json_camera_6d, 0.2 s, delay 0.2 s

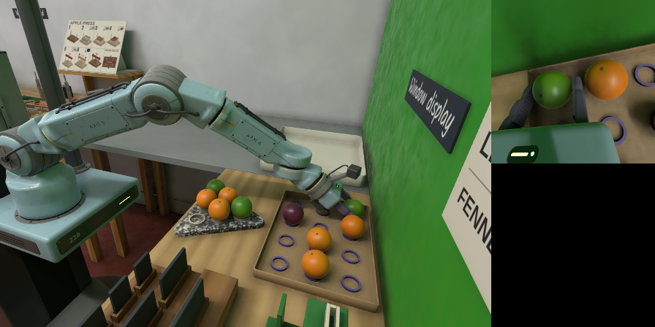R 254 125 642, 74 67 -3, -36 36 -86, 58. Base. Camera 426, 2 -89 -45
{"arm": {"position": [0.254, 0.125, 0.642], "rotation": [0.569, -0.643, -0.513, -0.363, 0.363, -0.858], "gripper": 0.058}, "base": [0.000, 0.000, 0.000]}

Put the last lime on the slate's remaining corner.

{"arm": {"position": [0.254, 0.123, 0.641], "rotation": [0.569, -0.643, -0.513, -0.363, 0.363, -0.858], "gripper": 0.050}, "base": [0.000, 0.000, 0.000]}
